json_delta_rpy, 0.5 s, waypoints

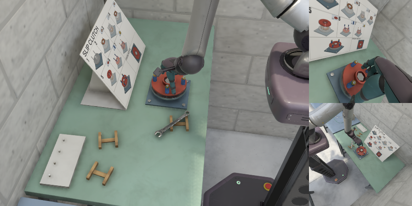R 469 -131 988, 6 -10 -99, 51 -85 11, 64, tips 15 -7 124, 15 99 125, 6 44 74, -10 40 66, -21 39 60. Base. Camera 360 815 1875, 12 -68 -73, -99 -17 0

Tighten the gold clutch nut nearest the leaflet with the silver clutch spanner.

{"arm": {"position": {"x": -15.7, "y": 46.4, "z": 0.7}, "rotation": {"roll": -3.8, "pitch": -2.4, "yaw": 7.9}, "grip": 0.44, "thumb": {"thumb_x": 0.2, "thumb_y": 11.1, "thumb_z": 0.0}, "index": {"index_x": 1.1, "index_y": -23.1, "index_z": -18.0}, "middle": {"middle_x": -0.1, "middle_y": -0.3, "middle_z": 0.4}, "ring": {"ring_x": -0.1, "ring_y": 0.2, "ring_z": -0.4}, "little": {"little_x": 0.3, "little_y": -0.1, "little_z": 0.1}}, "base": {"forward": 0.0, "left": 0.3, "turn_left": 0.0}}
